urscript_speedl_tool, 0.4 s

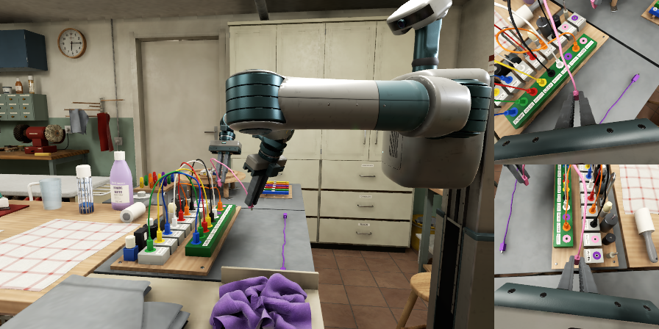R -109 264 1269, -13 90 -43, -95 1 30, 12. L 14 271 980, -29 90 33, 75 0 67, 12. Base. Camera 387, 0 16 99, 100 0 0

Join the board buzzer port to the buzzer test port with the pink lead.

speedl(in_tool([0.071, 0.078, 0.039, -0.05, 0.51, 0.08]), a=5) # right
rq_move(255) # right
speedl(in_tool([0.172, 0.091, 0.097, 0.29, 0.49, -0.40]), a=5) # left
rq_move(255) # left
set_base([0.000, 0.000, 0.000])
